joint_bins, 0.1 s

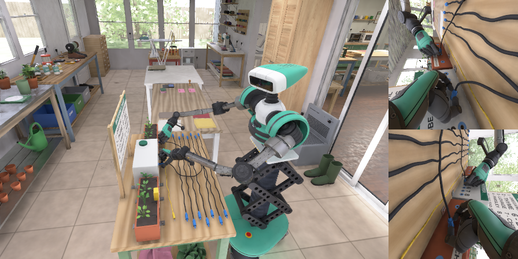R joints 54 43 -45 66 103 -46 -119, 682 -249 43, 74 5 -67, -6 100 1, 8, tips 20 30 107, 18 62 108, 6 45 63, -10 43 56, -22 42 51. L joints 58 18 -55 71 57 -38 -69, 674 -9 39, 70 0 -71, -1 100 0, 8, tips 20 -30 106, 18 -62 108, 7 -45 63, -10 -43 56, -22 -42 51. Torso joints 238. Base. Camera 640 1030 864, -14 -86 -49, -99 14 3

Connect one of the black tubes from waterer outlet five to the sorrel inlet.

123 138 128 145 124 135 144 30 128 128 128 128 128 128 128 128 129 128 128 130 128 127 129 123 135 131 145 115 123 147 27 128 127 128 128 128 128 128 129 130 128 128 130 128 128 130 128 128 128 128
